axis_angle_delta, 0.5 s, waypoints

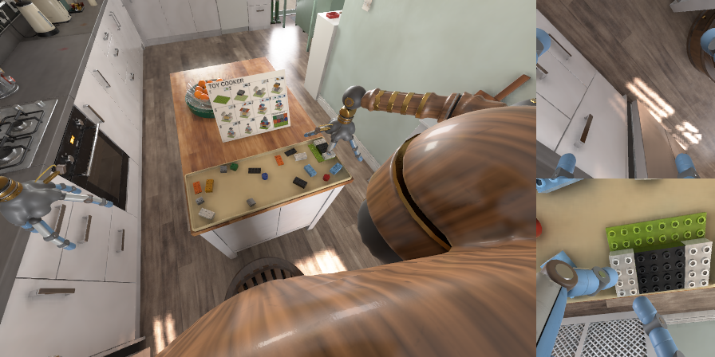R 514 -573 76, -1 0 -100, 54 -84 0, 31, tips 0 -25 179, 145 0 159, 0 26 179, -142 0 161. L 579 503 163, 0 0 -100, 0 -100 0, 195, tips 0 110 179, 110 0 179, 0 -110 179, -110 0 179. Camera 98 -29 766, 48 -22 -85, -42 -91 0

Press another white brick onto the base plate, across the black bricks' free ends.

right position: -0.1 0.0 -0.4; rotation: 0.00 0.00 1.00 4.8; gripper: 1.2; thumb: 0.0 1.0 0.0; index: 0.2 0.0 -0.1; middle: 0.0 -1.1 0.0; ring: -0.4 0.0 -0.4
left position: 0.0 0.0 0.0; rotation: -0.24 -0.97 -0.09 0.1
